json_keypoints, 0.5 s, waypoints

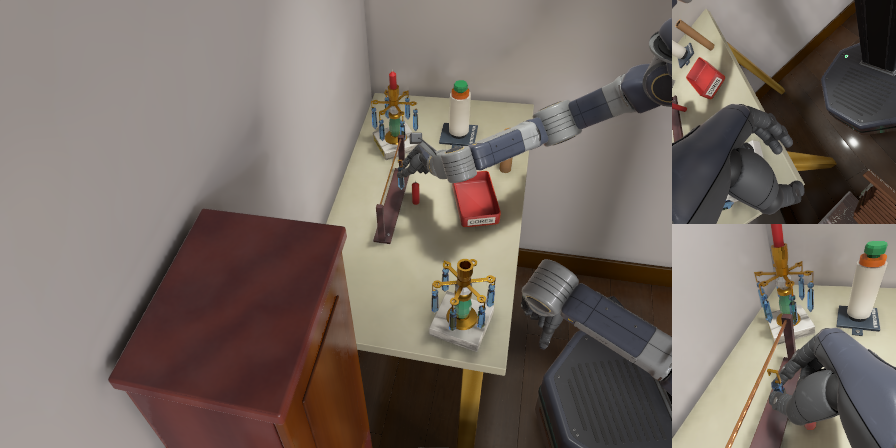R 616 -358 112, 65 -21 -73, -31 -95 0, 1, tips 15 35 124, 16 57 126, 6 44 68, -10 41 61, -21 40 55. L 404 169 142, 8 19 -98, 37 91 21, 40, tips 15 -19 124, 23 -74 125, 6 -74 125, -10 -40 66, -21 -39 60. Base. Camera 724 829 1215, 5 -68 -73, -99 5 -11
{"right": {"points": [538.2, -333.4, 200.2, 619.1, -348.3, 112.2, 612.7, -368.1, 112.2], "thumb": [14.9, 34.8, 124.5], "index": [16.4, 57.4, 125.7], "middle": [6.3, 43.8, 68.1], "ring": [-9.8, 41.1, 60.9], "little": [-21.3, 40.0, 55.0]}, "left": {"points": [393.8, 145.8, 259.3, 414.8, 196.2, 148.2, 392.5, 141.5, 135.6], "thumb": [14.7, -18.7, 124.3], "index": [23.5, -74.2, 125.1], "middle": [5.8, -74.0, 125.0], "ring": [-9.7, -40.2, 66.0], "little": [-21.0, -38.8, 59.7]}, "base": [0.0, 0.0, 0.000]}

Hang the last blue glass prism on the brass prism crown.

{"right": {"points": [513.8, -304.7, 241.3, 595.8, -297.3, 153.3, 595.2, -317.4, 153.4], "thumb": [16.9, 39.8, 123.5], "index": [16.9, 53.1, 124.5], "middle": [6.3, 43.7, 68.6], "ring": [-9.9, 41.3, 60.6], "little": [-20.4, 39.2, 55.1]}, "left": {"points": [393.8, 145.9, 259.3, 414.8, 196.4, 148.3, 392.6, 141.6, 135.6], "thumb": [14.7, -18.4, 124.3], "index": [23.5, -74.8, 125.2], "ring": [-9.8, -40.2, 66.0], "little": [-20.8, -38.8, 59.7]}}
